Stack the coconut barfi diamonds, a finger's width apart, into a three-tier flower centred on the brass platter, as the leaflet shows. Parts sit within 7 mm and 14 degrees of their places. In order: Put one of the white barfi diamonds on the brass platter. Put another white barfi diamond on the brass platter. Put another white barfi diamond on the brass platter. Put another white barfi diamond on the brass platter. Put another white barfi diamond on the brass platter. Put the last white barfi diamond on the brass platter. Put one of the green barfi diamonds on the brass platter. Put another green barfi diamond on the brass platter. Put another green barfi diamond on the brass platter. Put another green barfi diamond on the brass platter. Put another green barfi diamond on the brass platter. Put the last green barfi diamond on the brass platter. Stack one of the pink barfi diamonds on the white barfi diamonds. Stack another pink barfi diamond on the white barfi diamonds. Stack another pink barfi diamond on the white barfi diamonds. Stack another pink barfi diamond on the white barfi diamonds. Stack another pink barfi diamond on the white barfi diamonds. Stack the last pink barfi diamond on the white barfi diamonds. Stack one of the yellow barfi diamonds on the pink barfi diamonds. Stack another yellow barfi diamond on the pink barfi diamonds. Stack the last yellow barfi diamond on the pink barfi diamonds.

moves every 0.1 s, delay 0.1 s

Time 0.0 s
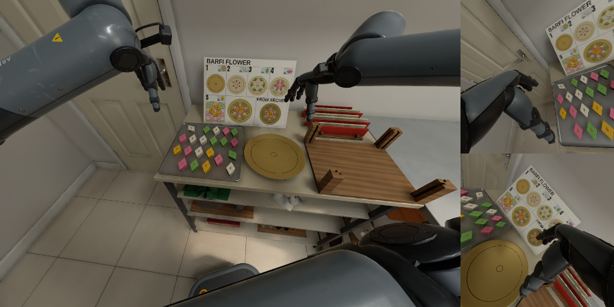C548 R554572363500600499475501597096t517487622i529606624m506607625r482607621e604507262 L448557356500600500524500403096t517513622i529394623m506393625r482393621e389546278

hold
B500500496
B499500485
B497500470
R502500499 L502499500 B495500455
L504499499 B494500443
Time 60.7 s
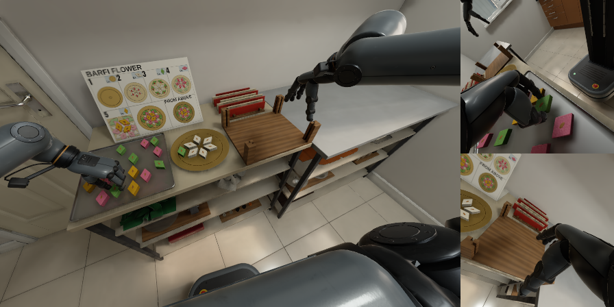C548 R554571363500600499475501597096t517487622i529606623m506607625r482607621e604507262 L405615319500600500401500489015t516478623i525435625m506456570r487460562e371561233

L526489516500485500500
L532495519500483500500m500500497r500499498
L536499521500482500500
L539500522500483500500e502507515
L539500523501483500500m500499498r500499499e503506518
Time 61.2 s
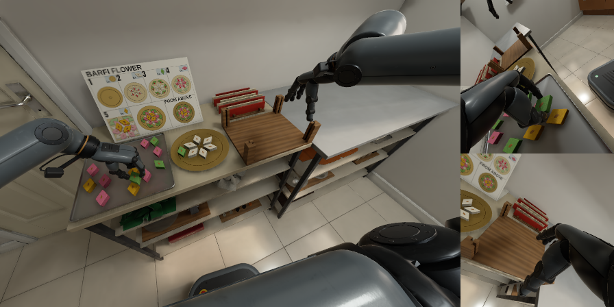C548 R554571363500600499475501597096t517487622i529606623m506607625r482607621e604507262 L422611329500600499409499459015t516478623i525435625m506456566r487459559e371562236

L538500523501483500500
L539500522501483500500
L539500522501483500500
L539500523501482500500
L538500523501482500500
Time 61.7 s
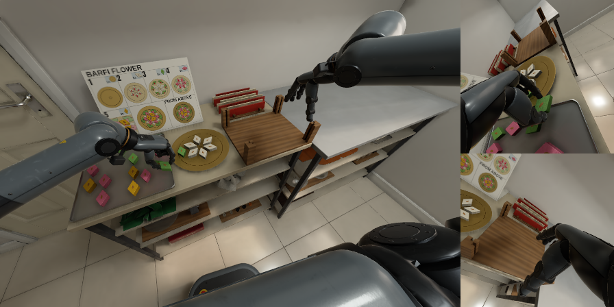C548 R554572363500600499475501597096t517487622i529606623m506607625r482607621e604507262 L443611341500600499426499432016t516478623i525435625m506455565r487458558e375567250

L538501522501483500500
L534503520501483500500
L529506517501483501500
L520510512501486501500
L512511507501490500500
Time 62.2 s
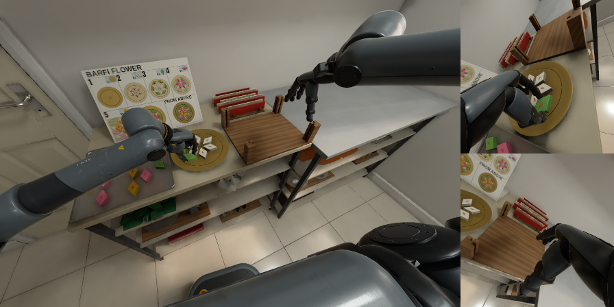C548 R554572363500600499475501597096t517487622i529606623m506607625r482607621e604507262 L462613352500600499452499412016t516478623i525435625m506455565r487458558e384576266

L505509503501495500500
L501506500
hold
hold
L500500500
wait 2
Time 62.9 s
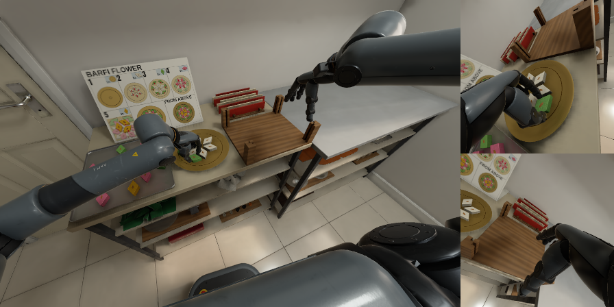C548 R554572363500600499475501597096t517487622i529606623m506607625r482607621e604507262 L464616353500600500458500409016t516478623i525435625m506455565r487458558e387579268

L500502500
L499504500
L499506500
L499506500
L500505500
L500505500
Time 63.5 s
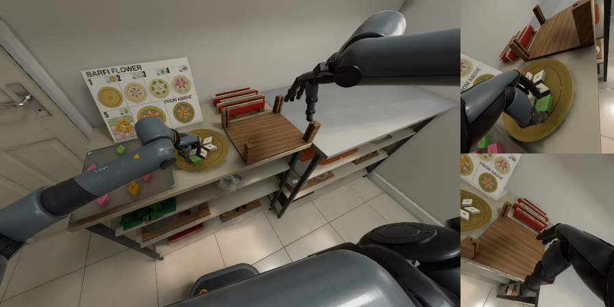C548 R554572363500600499475501597096t517487622i529606623m506607625r482607621e604507262 L463618353500600500458500409016t516478623i525435625m506455565r487458558e388580268

L500506500t503492499
L500505500
L500503500
hold
hold
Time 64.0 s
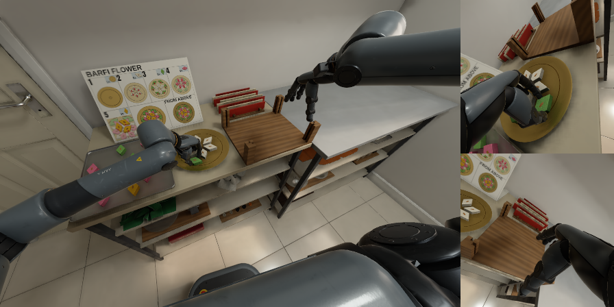C548 R554572363500600499475501597096t517487622i529606623m506607625r482607621e604507262 L463621353500600500458500409016t517478624i525435625m506455565r487458558e388582268

Lt501496499i500504499
L500500500t500501500i500501500
Li500499500
L500499500t500501500i500498500
L499497499t500502500i500498500
L499494499t500503500i500497500
L499490499t500508500i501490500m500501504r500501503
L498486500500498500500t500509500i501488500m500500506r500501505
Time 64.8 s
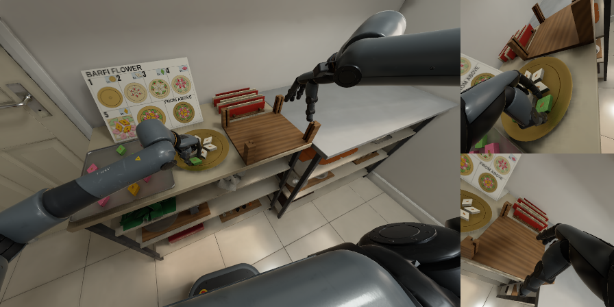C548 R554572363500600499475501597096t517487622i529606623m506607625r482607621e604507262 L463620353500600500458500409020t517481624i525432625m506455565r487458558e388581268

L488484499500493500500t500505500m500500506r500501505
L477484496500487500500t500501500m500500505r500501505
L470490494500484500500m500501504
L467494495500484500500m500501503e488493484
L467498495500484500500r500500501e489493484
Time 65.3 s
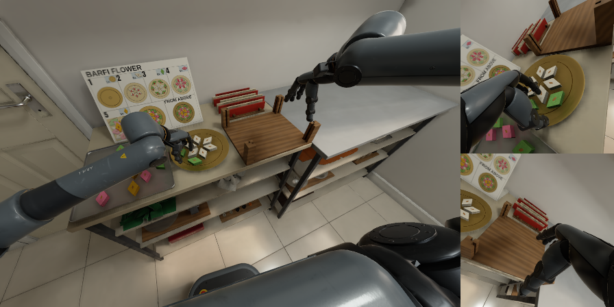C548 R554572363500600499475501597096t517487622i529606623m506607625r482607621e604507262 L454612352500600500474500403033t517487624i527420625m506456573r487460565e384578264

L467499495500483501500m500500501
L467502494499483501500
L468503495500484500500
L471506495500487500500
L476509496500490501500
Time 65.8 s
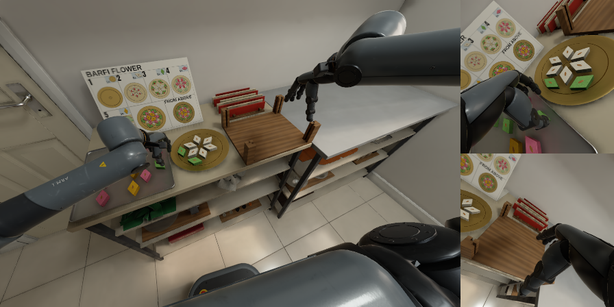C548 R554572363500600499475501597096t517487622i529606623m506607625r482607621e604507262 L436612349501600500505500400032t517487624i527420625m506456575r487460566e378576254

L486508498
L494506499
L499503500
hold
hold
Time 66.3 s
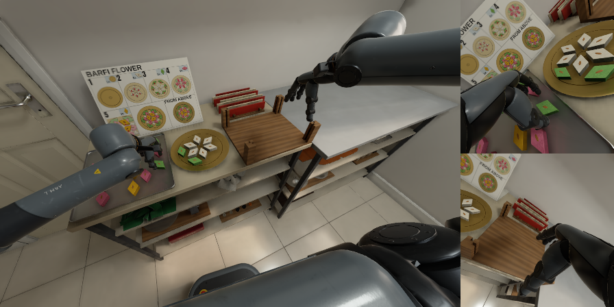C548 R554572363500600499475501597096t517487622i529606623m506607625r482607621e604507262 L429616348500600500514500401032t517487624i527420625m506456575r487460566e377576250

hold
L500503500t500495500i500505500
L501506499
L501509499t500495500i500506500
L500510499t500496500i499506500
L500509500t500496500i499506500
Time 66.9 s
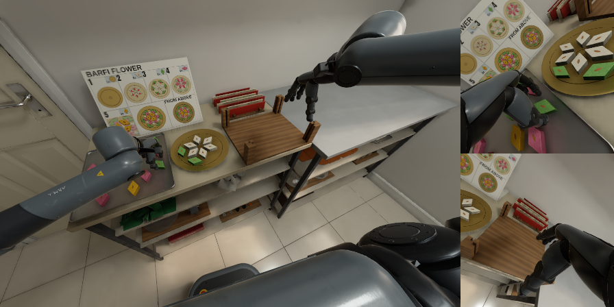C548 R554572363500600499475501597096t517487622i529606623m506607625r482607621e604507262 L429618348500600500514500401025t517483624i526425625m506456575r487460566e377577250

L500505500t500496500i499507500
L500502500t500496500i499507500
Lt500496500i499507500
Lt500499500i500503500
L500499500t500496499i499505498m500500499
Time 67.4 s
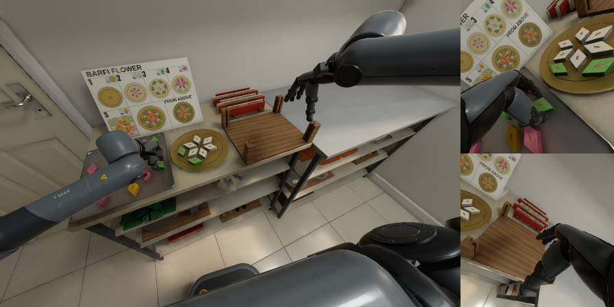C548 R554572363500600499475501597096t517487622i529606623m506607625r482607621e604507262 L429621348500600500514500401016t517478624i525434626m506456575r487460566e378579250

L500494500t501493498i500508497m500500497r500500497
L501487500
L504482503500502500500t501491499i499508498m500500497r500500497
L510480506500505500500m500500497r500500497
L519484512500507500500t501492499m500500497r500500497e505495518
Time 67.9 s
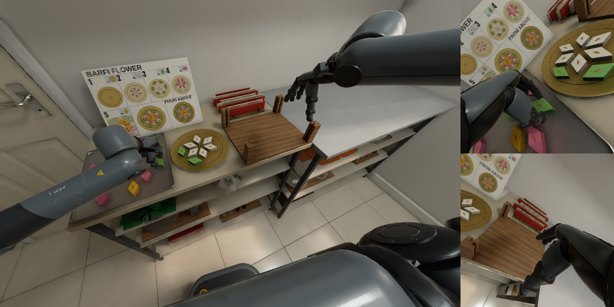C548 R554571363500600499475501597096t517487622i529606623m506607625r482607621e604507262 L430616348500600500513500401015t516478623i525436625m506456572r487460563e377577251

L528490517500509500500m500500497r500500497e511498527
L536495522499511500500
L540498524500511499500t502492499m500500497r500499498
L542500525500511499500
L541500525501511500500
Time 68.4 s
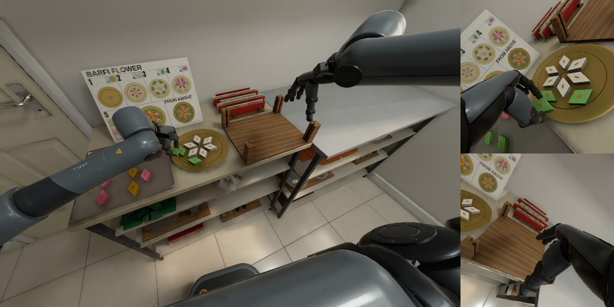C548 R554572363500600499475501597096t517487622i529606623m506607625r482607621e604507262 L446611358500600499495499400015t516478624i525435625m506456567r487459559e385577266

L541499525501511500500
L541499525500510500500
L542500525501510499500
L541501524501511499500e530494526
L536503522501511500500
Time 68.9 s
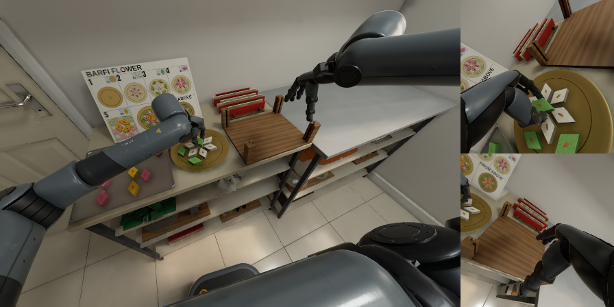C548 R554572363500600499475501597096t517487622i529606623m506607625r482607621e604507262 L469611372500600499475499403015t516478624i525435625m506456566r487459559e401578283

L531505519501510500500
L521508513501508499500
L512510508501506499500
L505509504
L501505501
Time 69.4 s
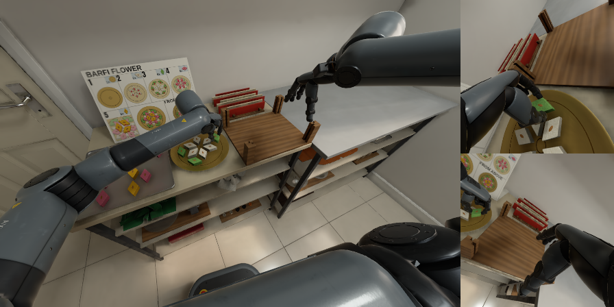C548 R554572363500600499475501597096t517487622i529606623m506607625r482607621e604507262 L484615380500600500458499409015t516478624i525435625m506456566r487459559e413576291

hold
hold
L500500500
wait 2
L501502500500499500500
L501504501500498500500
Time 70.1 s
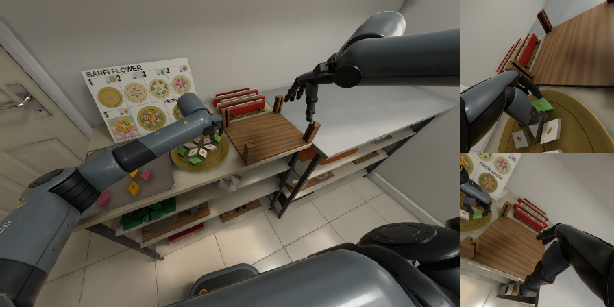C548 R554572363500600499475501597096t517487622i529606623m506607625r482607621e604507262 L485616381500600500458500409015t516478624i525435625m506456566r487459559e413577291

L501505501500498500500
L500506500
L499506500
L499506500
L500506500
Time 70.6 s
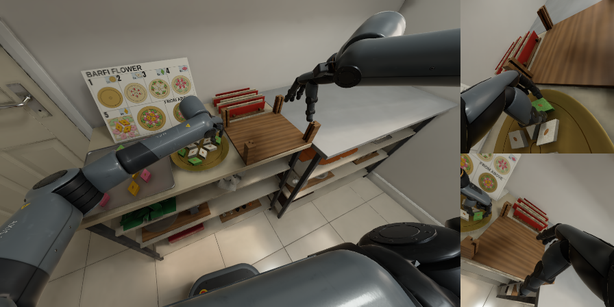C548 R554572363500600499475501597096t517487622i529606623m506607625r482607621e604507262 L485619381500600500460500408015t516478624i525435625m506456566r487459559e414578291

L500506500
L500504500
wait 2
Lt502494499i499506498m500499499r500499499
Lt501498500i500502500m500500499r500499500
Lt500501500i500499500m500501500r500501500
L500500500t500501500i500499500m500501501r500501501
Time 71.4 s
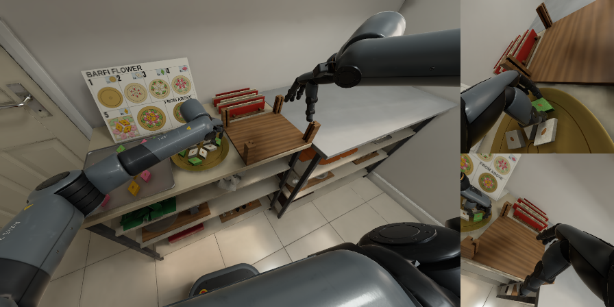C548 R554572363500600499475501597096t517487622i529606623m506607625r482607621e604507262 L485621381500600500460500408016t516478624i525435625m506456565r487458558e415579291

L501498500t500502500i500498500
L501495500t500502500i500498500
L500488500t500505500i500494500m500500501
L495483499t500509500i501489500m500500504r500501504
L480482494i501489500m500500506r500501505
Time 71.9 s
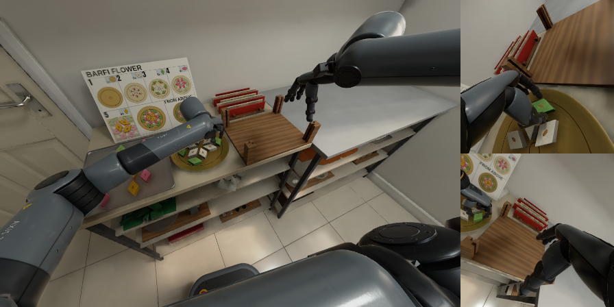C548 R554572363500600499475501597096t517487622i529606623m506607625r482607621e604507262 L485620381500600500460500408019t516480624i525432625m506457566r487459559e414578291

L464484489t501503500m500500506r500501506
L454490486m500499505r500500504e465494481
L450496485499501500500
L449499485
L450499485r500500501
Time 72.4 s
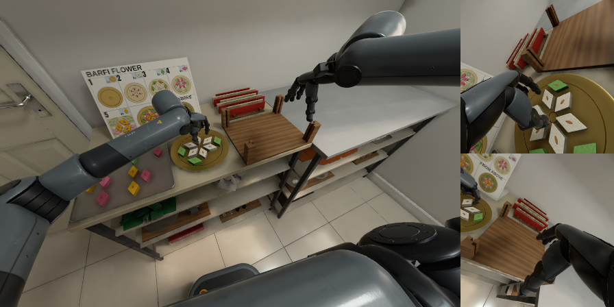C548 R554572363500600499475501597096t517487622i529606623m506607625r482607621e604507262 L466612376500600500460500409032t517487624i527420625m506456574r487460566e399576283

L449500485
L450500485499501500500
L450500485
L449500485e478489470
L449500484
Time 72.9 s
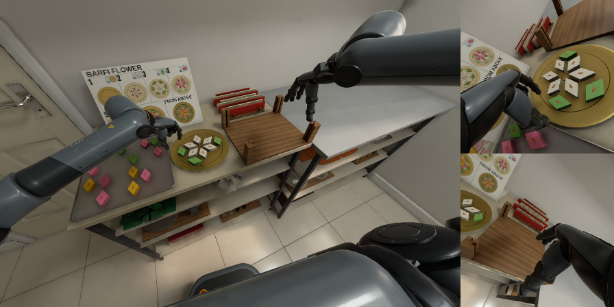C548 R554572363500600499475501597096t517487622i529606623m506607625r482607621e604507262 L438612368500600500459500409032t517487624i527420625m506456575r487460567e384574267

L450499485500501500500
L450500485
L450502485
L457506487
L466508490
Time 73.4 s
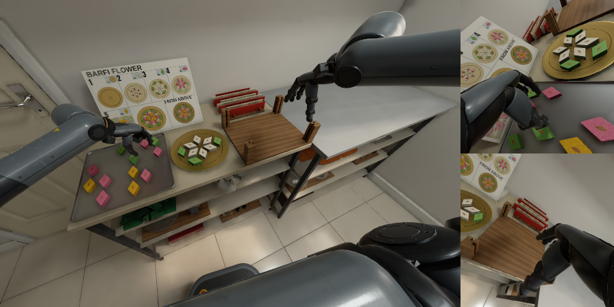C548 R554572363500600499475501597096t517487622i529606623m506607625r482607621e604507262 L410612359500600500458500409032t517487624i527420625m506456575r487460567e375568251

L480508494
L492507498
L498504500
L500501500
hold
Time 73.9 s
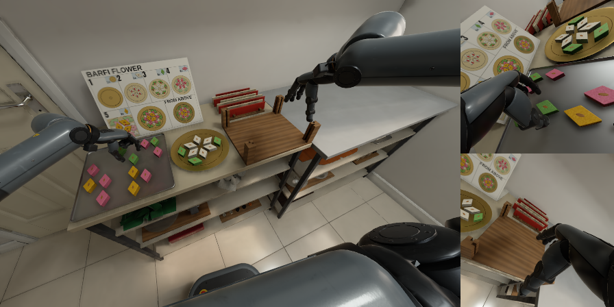C548 R554572363500600499475501597096t517487622i529606623m506607625r482607621e604507262 L400616356500600500458500409032t517487624i527420625m506456575r487460567e374568247

hold
L500503500t500497500i500503500
L500507500t500495500i500506500
L500510500
L500510500500501500500t500496500i500507500
L500508500t500496500i500507500
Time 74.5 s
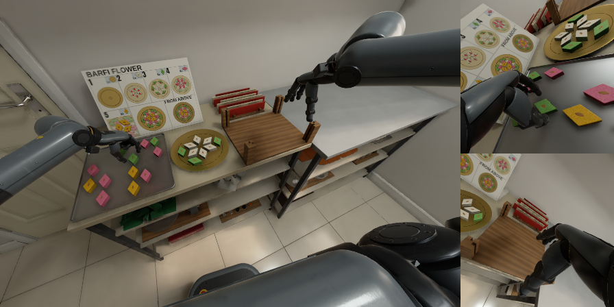C548 R554572363500600499475501597096t517487622i529606623m506607625r482607621e604507262 L400619357500600500458500409026t517483624i526425625m506456575r487460567e374569247

L501505500t499496500i499507500
L501502500t499496500i499507500
Lt500495500i499507500
L500500500t500495500
L500499500t501496499i500505498r500500499
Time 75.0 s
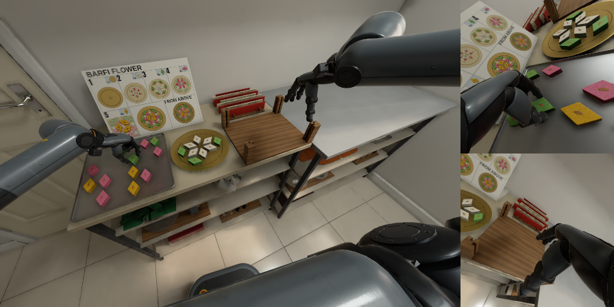C548 R554572363500600499475501597096t517487622i529606623m506607625r482607621e604507262 L400621357500600500457500410017t516479624i525434626m506456575r487460567e374570247

L500493500t501493498i499508497m500500497r500500497
L501487500500499500500
L505483502500496500500t501490499i499509498m500500497r500500497
L510481506500492500500t501491499m500500497r500500497e500493505
L520484511500488501500e502495511
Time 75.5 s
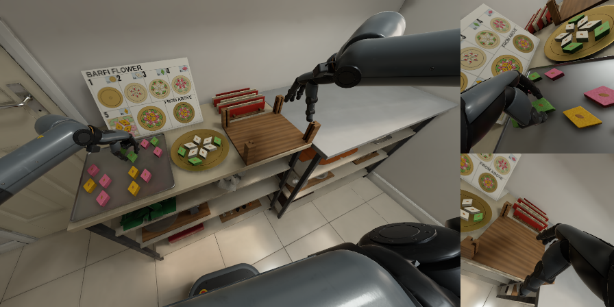C548 R554572363500600499475501597096t517487622i529606623m506607625r482607621e604507262 L401616357500600500459500409016t516478624i525436625m506456572r487460564e374568247

L530490515500485501500m500500497r500500497
L538495520500483500500
L542498523500483500500m500500497r500499498
L544500523500483500500
L544501523501483500500
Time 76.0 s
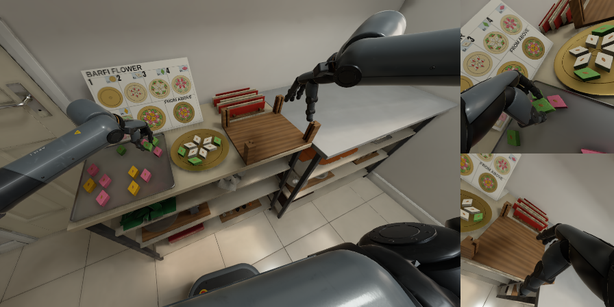C548 R554571363500600499475501597096t517487622i529606623m506607625r482607621e604507262 L418611366500600499487499401015t516478624i525436626m506456568r487460560e379570259

L544501523501483501500t502491498m500500498r500499499
L544500523501483501500
L544500523501483500500
L544500523500483500500e540500537
L545500523500483500500e544497535
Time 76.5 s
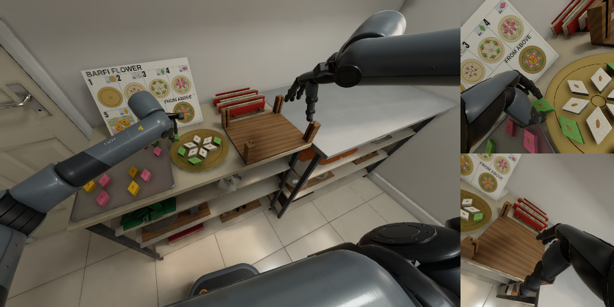C548 R554572363500600499475501597096t517487622i529606623m506607625r482607621e604507262 L440611377500600500516500401015t516477624i525436626m506456565r487458558e396577279

L544500522501483500500e548496533
L539503519501483501500
L533506517500484501500
L523509512500487500500
L514511507501491500500
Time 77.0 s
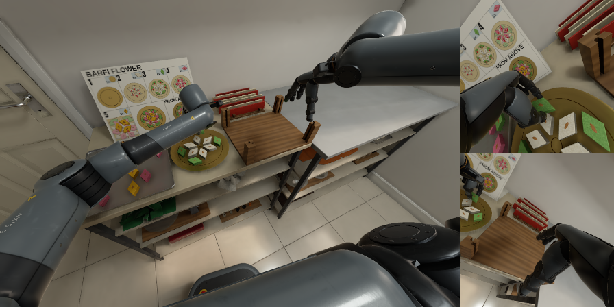C548 R554572363500600499475501597096t517487622i529606623m506607625r482607621e604507262 L464613390500600499550499413015t516477623i525436626m506456565r487458558e421574296

L505509503501495500500
L501504501
L499502500
hold
Lt503492499
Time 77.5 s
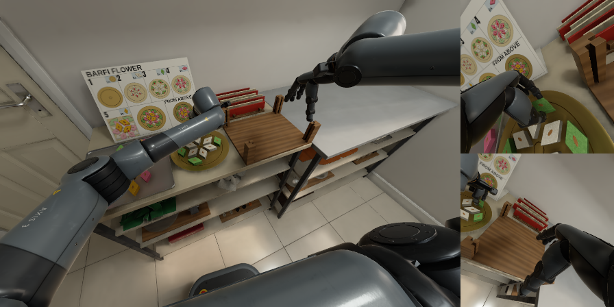C548 R554572363500600499475501597096t517487622i529606623m506607625r482607621e604507262 L468616392500600500558500418015t516477623i525436626m506456565r487458558e429575297

hold
hold
L499502500500498500500
L498504500500497500500
L499505499500498500500
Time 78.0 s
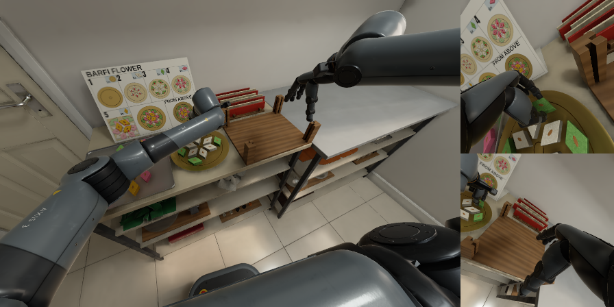C548 R554572363500600499475501597096t517487622i529606623m506607625r482607621e604507262 L468617392500600500559500419016t517478624i525436626m506456565r487458558e429575297

L500505499
L500506500
L500506500
L500505499
L500505500
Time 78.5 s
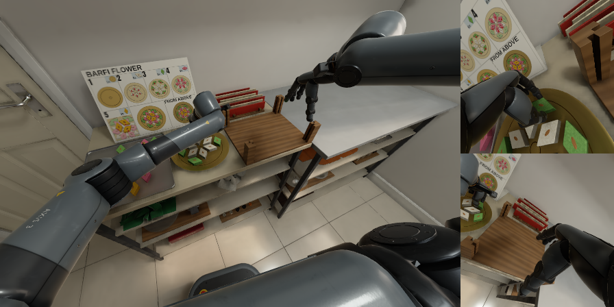C548 R554572363500600499475501597096t517487622i529606623m506607625r482607621e604507262 L468620392500600500560500420016t517478624i525436626m506456565r487458558e429576297

L500504500
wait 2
Lt501493499i500507498
Lt500497500i500503500
Lt500501500i500499500
L499501500t500501500i500499500
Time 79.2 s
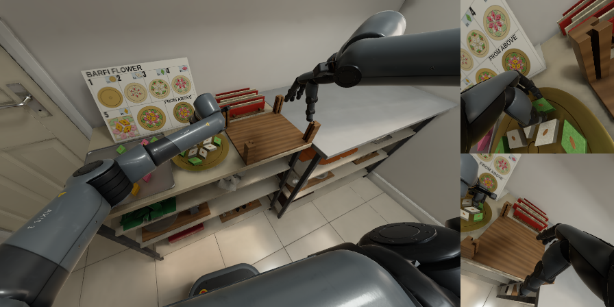C548 R554572363500600499475501597096t517487622i529606623m506607625r482607621e604507262 L468621392500600500560500420016t516478624i525435626m506456565r487458558e429577297

L499499500t500502500i500498500
L499495501t500502500i500498500
L499488501t501505500i501494500m500500501r500500501
L497483499500498500500t500509500i501488499m500501505r500501504
L486483496500492500500t500509500i501488499m500501507r500501505
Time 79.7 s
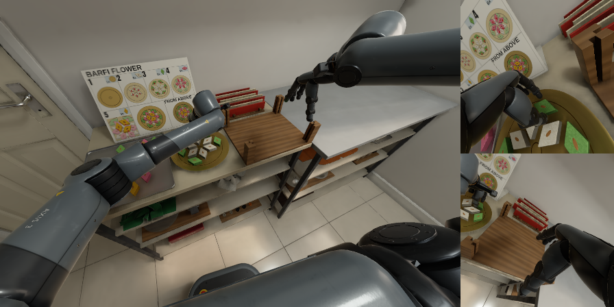C548 R554572363500600499475501597096t517487622i529606623m506607625r482607621e604507262 L467618392500600500560500420023t517483624i526430626m506456565r487458559e429576297

L474485494500487500500t500504499m500500507r500501505e489494500
L467490493500484500500t500499500i500497500m500499505r500501504e487495499
L465495492500483500500
L465498492500482500500m500500502r500500502
L465499492499482500500
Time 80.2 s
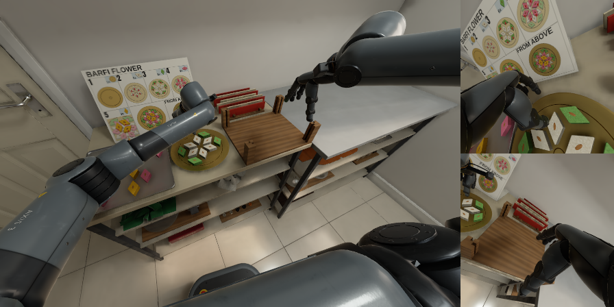C548 R554572363500600499475501597096t517487622i529606623m506607625r482607621e604507262 L452612389500600501579500439033t517487624i527420625m506456574r487460566e423574296

L465499492499483500500
L464499493500483501500
L465500493500483501500
L465500492500483500500e492499498
L465501492500482500500e492497498
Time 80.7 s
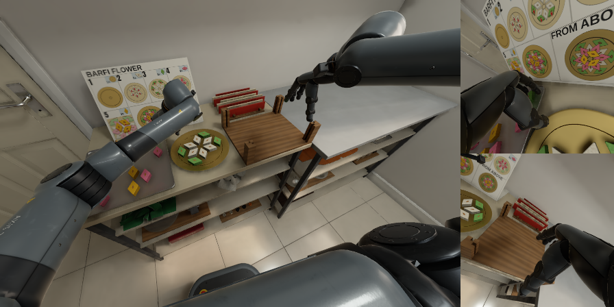C548 R554572363500600499475501597096t517487622i529606623m506607625r482607621e604507262 L432612385500600500595500469032t517487624i527420625m506456575r487460566e419576294

L465502492500483501500
L469505493500486501500
L473508494499489500500
L484508496
L493506498500499500500
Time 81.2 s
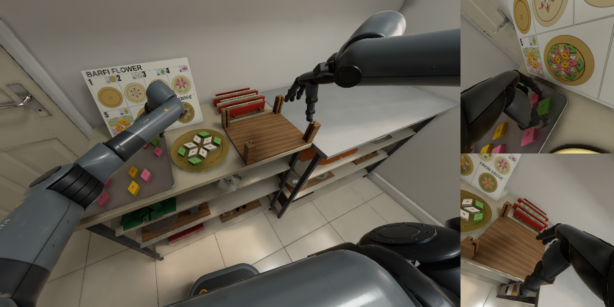C548 R554572363500600499475501597096t517487622i529606623m506607625r482607621e604507262 L415615381500600500600500495032t517487624i527420625m506456575r487460567e415576293

L499503499
hold
L500500500
hold
L500500500500499500500t500498500i500503500
L500503499500498500500t500495500i499505500
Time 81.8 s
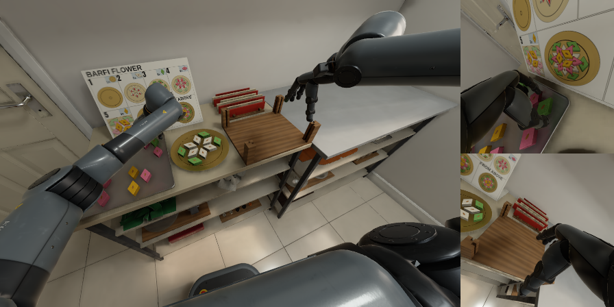C548 R554572363500600499475501597096t517487622i529606623m506607625r482607621e604507262 L414616381500600500600500495032t517487624i527420625m506456575r487460567e414577292

L500507498500497500500i499505500
L500510498t500496500i499506500
L500510499500499500500t500496500i499506500
L500508500t500496500i499506500
L500505500t500496500i499506500
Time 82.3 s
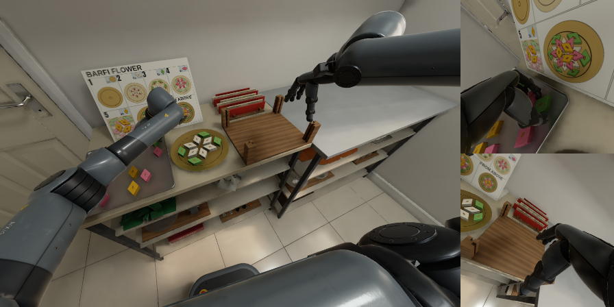C548 R554572363500600499475501597096t517487622i529606623m506607625r482607621e604507262 L415620380500600500600500499021t517481624i526429625m506456575r487460567e415578292

Lt500495500i499506500
Lt500495500i499506500
Lt500498499i500503499
Lt501495499i500506498m500500499r500500499
L500494500t501493498i499508497m500500497r500500497
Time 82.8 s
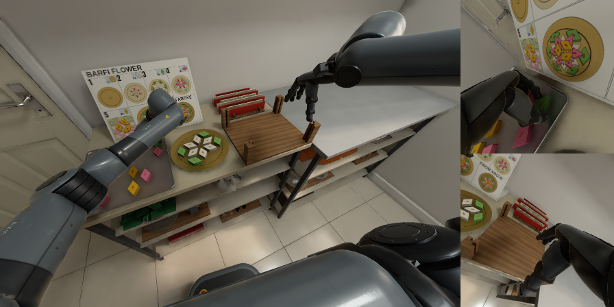C548 R554572363500600499475501597096t517487622i529606623m506607625r482607621e604507262 L415621380500600500600500499016t516478624i525434625m506456575r487460566e416579292

L500486500t501492498
L503482500500504500500m500500497r500500497
L507482500500508500500t501492499m500500497r500500497
L513485501500512500500m500500497r500500497
L518490503500516500500e492496498
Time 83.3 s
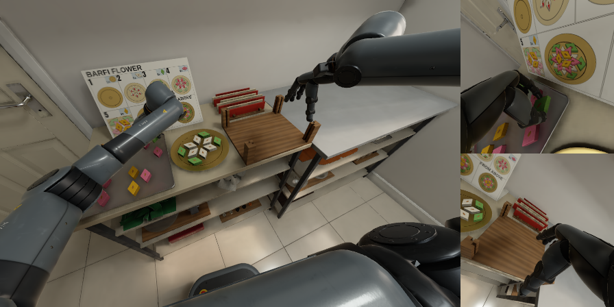C548 R554572363500600499475501597096t517487622i529606623m506607625r482607621e604507262 L417613381500600500600500490015t516477623i525435625m506456570r487459562e414577292

L523496503500517500500m500500497r500499497
L526498503500517500500
L527500503500518500500
L527500504500518500500m500499498r500499499
L527500504500517499500
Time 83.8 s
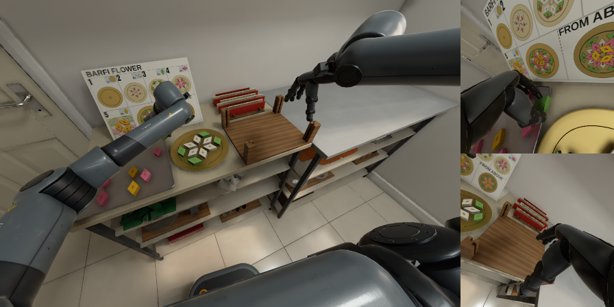C548 R554571363500600499475501597096t517487622i529606623m506607625r482607621e604507262 L430611382499600500591501458015t516477624i525435625m506456567r487458558e411576291

L527500503500517499500
L527501503500517500500
L526501503500517500500e500497501
L524502503500518499500
L520506503500517499500
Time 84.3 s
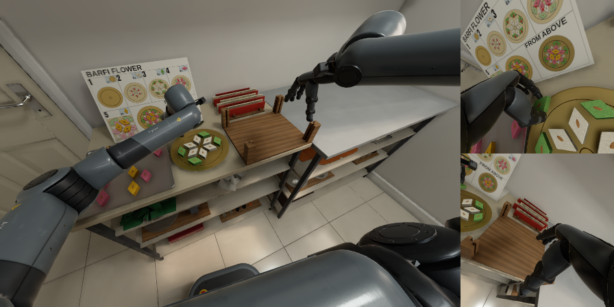C548 R554572363500600499475501597096t517487622i529606623m506607625r482607621e604507262 L445612384499600500572500430015t516477624i525435625m506455565r487458558e412577291

L514509502500513500500
L509511501500510500500
L504509500
L500505500
hold
